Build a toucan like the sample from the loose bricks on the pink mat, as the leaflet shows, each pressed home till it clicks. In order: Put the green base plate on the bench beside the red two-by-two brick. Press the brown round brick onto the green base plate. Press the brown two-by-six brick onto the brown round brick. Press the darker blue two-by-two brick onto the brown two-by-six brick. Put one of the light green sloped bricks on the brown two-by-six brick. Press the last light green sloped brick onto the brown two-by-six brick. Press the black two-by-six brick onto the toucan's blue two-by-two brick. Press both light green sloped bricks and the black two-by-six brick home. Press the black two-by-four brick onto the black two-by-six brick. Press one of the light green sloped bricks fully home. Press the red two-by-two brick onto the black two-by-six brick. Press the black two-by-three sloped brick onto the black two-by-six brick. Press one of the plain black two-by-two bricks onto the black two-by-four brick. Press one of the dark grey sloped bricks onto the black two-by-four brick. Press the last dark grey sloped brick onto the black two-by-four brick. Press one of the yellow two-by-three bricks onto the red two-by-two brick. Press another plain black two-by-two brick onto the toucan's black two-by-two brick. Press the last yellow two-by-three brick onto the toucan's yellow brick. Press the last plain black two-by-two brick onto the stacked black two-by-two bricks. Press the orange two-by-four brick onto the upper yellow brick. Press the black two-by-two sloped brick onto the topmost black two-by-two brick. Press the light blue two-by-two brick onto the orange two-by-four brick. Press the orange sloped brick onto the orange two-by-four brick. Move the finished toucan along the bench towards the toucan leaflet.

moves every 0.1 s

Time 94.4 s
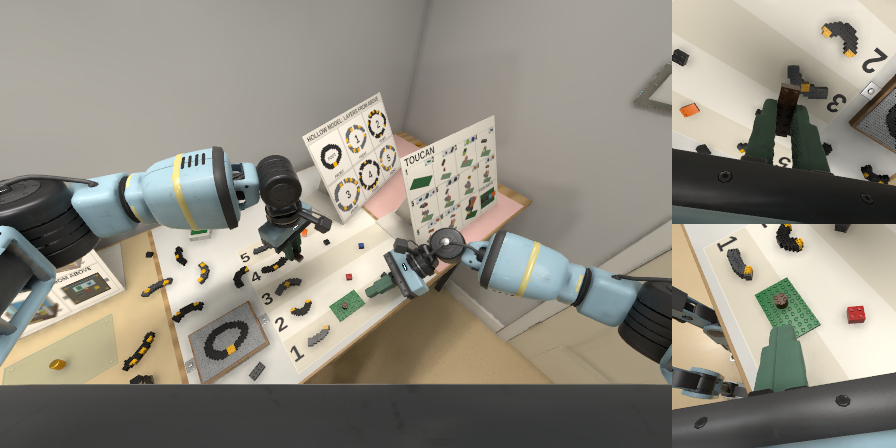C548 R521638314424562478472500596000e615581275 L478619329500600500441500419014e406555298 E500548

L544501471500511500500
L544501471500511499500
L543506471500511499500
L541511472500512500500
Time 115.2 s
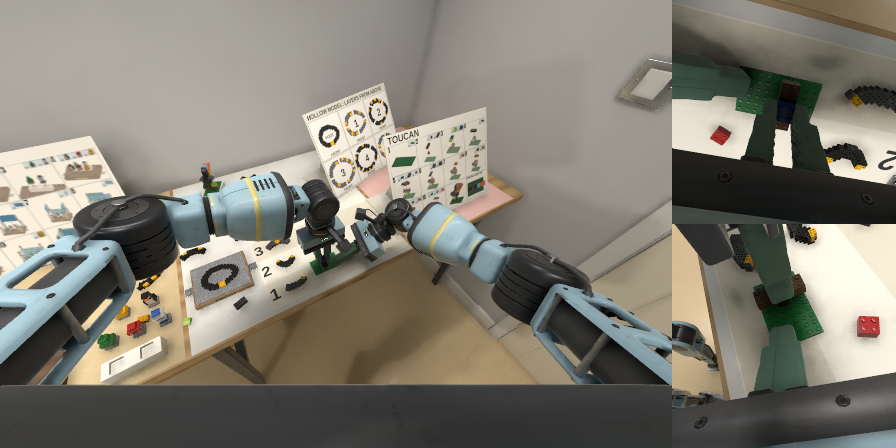C548 R502645344424561477471500596000e578586292 L492640341500600500412500453014e428566301 E500548

L497501500
L498501499
hold
L501501499
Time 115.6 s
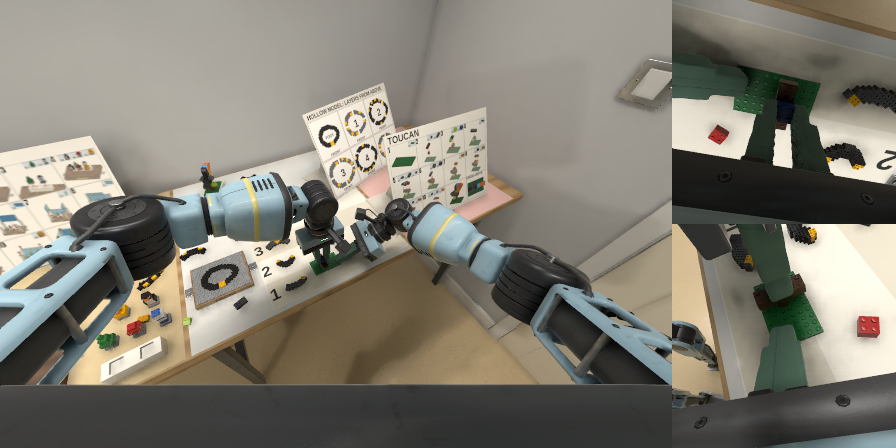C548 R502645344424561477471500596000e578586292 L491640341500600500412500453014e427566301 E500548

hold
L501501500
L501501501
L501501502
L500501502
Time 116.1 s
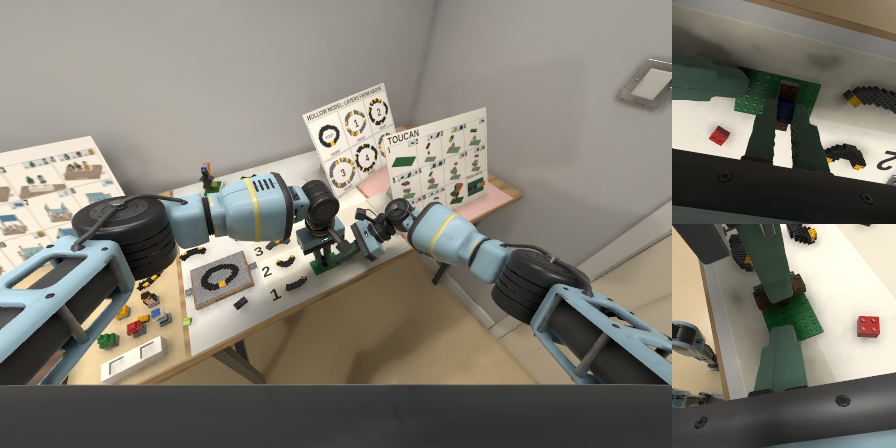C548 R502645344424561477471500596000e578586292 L491640341500600500412500453014e428566301 E500548

L499501501
hold
L499500500
L499501500
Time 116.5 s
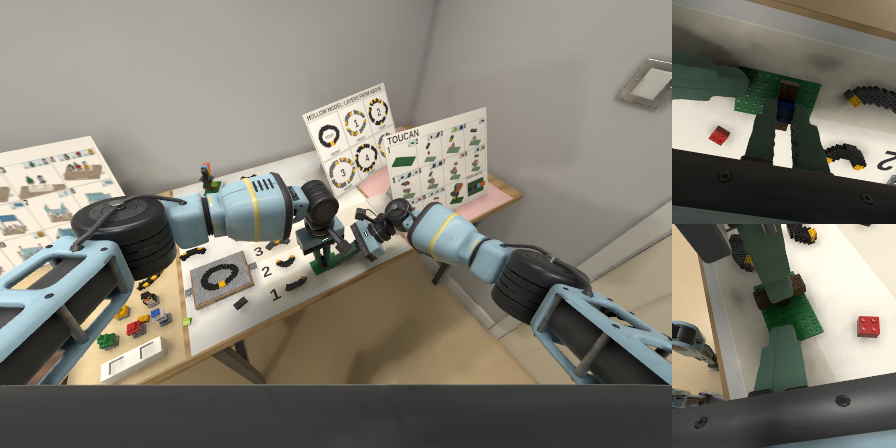C548 R502644344424561477471500596000e578586292 L491640341500600500412500453014e427566301 E500548

L500501500
hold
L500502500
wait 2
L500504500
L499505500
L499507500
L499508500
L499509500
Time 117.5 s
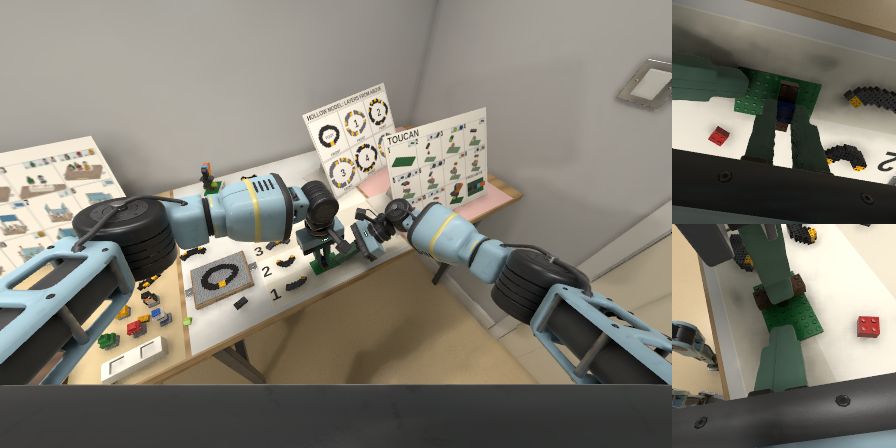C548 R502645344424561478471500596000e578586293 L491641341500600500412500453014e428566302 E500548

L499510500
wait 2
L499505500
L500501500500500500510
L500500500
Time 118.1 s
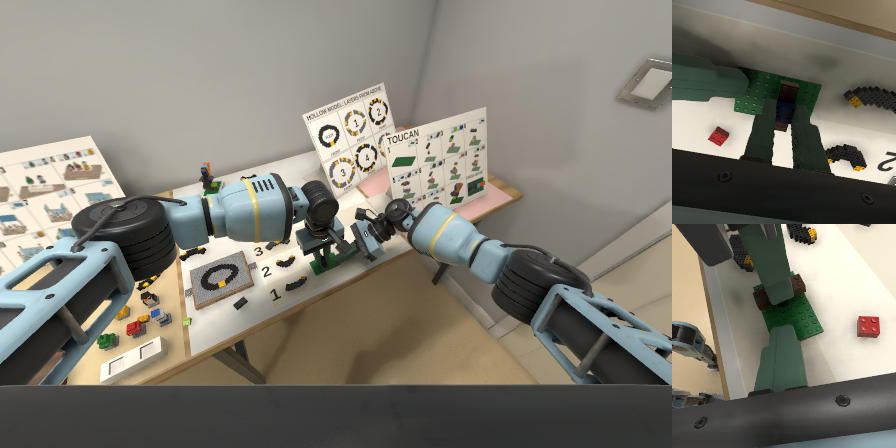C548 R502644344424561477471500596000e578586292 L491641341500600500412500453023e427566301 E500548

hold
hold
L500498501
L500494501
